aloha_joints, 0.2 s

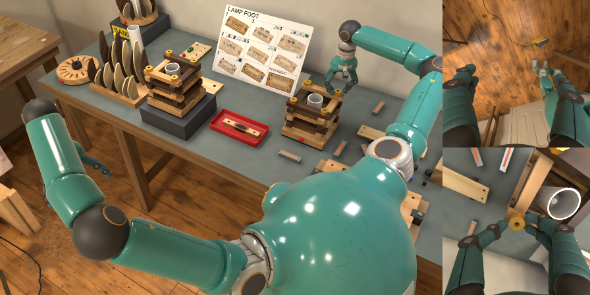R joints 92 95 -77 88 105 -91 -39, 448 -485 188, -1 0 -100, 61 80 0, 30, tips 0 -24 145, 12 23 147, -12 23 147. L joints -6 138 19 77 136 -95 93, 401 457 358, 0 -1 -100, 0 -100 1, 126, tips 0 75 145, 12 -74 147, -12 -74 147. Torso joints 472. Base. Camera -316 449 1112, 60 -34 -73, -53 -84 -5
[-0.106, 2.402, 0.327, 1.351, 2.370, -1.654, 1.628, 1.00, 0.000, 0.075, 0.145, 0.012, -0.074, 0.147, -0.012, -0.074, 0.147, 1.601, 1.655, -1.343, 1.532, 1.824, -1.581, -0.679, 0.23, 0.000, -0.024, 0.145, 0.012, 0.023, 0.147, -0.012, 0.023, 0.147, 0.472, 0.000, 0.000, 0.000]

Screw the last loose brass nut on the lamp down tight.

[-0.106, 2.402, 0.327, 1.350, 2.370, -1.654, 1.628, 1.00, 0.000, 0.075, 0.145, 0.012, -0.074, 0.147, -0.012, -0.074, 0.147, 1.571, 1.650, -1.303, 1.529, 1.813, -1.592, -1.165, 0.24, 0.000, -0.023, 0.145, 0.012, 0.023, 0.147, -0.012, 0.024, 0.147, 0.472, 0.000, 0.000, 0.000]
